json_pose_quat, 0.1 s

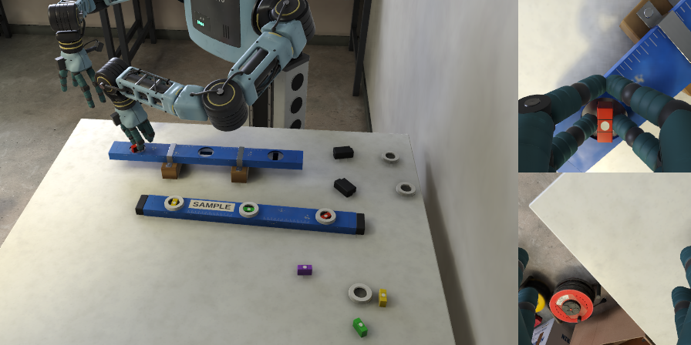R 422 -230 158, 0 0 -100, -6 100 0, 112, tips 19 -66 131, 19 66 131, -19 66 131, -19 -66 131. L 383 -20 79, -21 1 -98, 9 100 -1, 0, tips 19 8 130, 19 -6 130, -19 -12 131, -19 13 131. Base. Camera 990 1037 929, -55 -55 -63, -71 71 0
{"right": {"position": [0.422, -0.230, 0.158], "rotation": [0.002, -0.032, 0.999, 0.000], "gripper": 0.112, "thumb": [0.019, -0.066, 0.131], "index": [0.019, 0.066, 0.131], "middle": [-0.019, 0.066, 0.131], "ring": [-0.019, -0.066, 0.131]}, "left": {"position": [0.383, -0.020, 0.079], "rotation": [0.105, -0.048, -0.993, -0.001], "gripper": 0.000, "thumb": [0.019, 0.008, 0.130], "index": [0.019, -0.006, 0.130], "middle": [-0.019, -0.012, 0.131], "ring": [-0.019, 0.013, 0.131]}, "base": [0.000, 0.000, 0.000]}

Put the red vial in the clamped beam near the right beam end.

{"right": {"rotation": [0.002, -0.032, 0.999, -0.001]}, "left": {"thumb": [0.019, 0.009, 0.130], "index": [0.019, -0.007, 0.130], "middle": [-0.019, -0.010, 0.130], "ring": [-0.019, 0.011, 0.129]}}
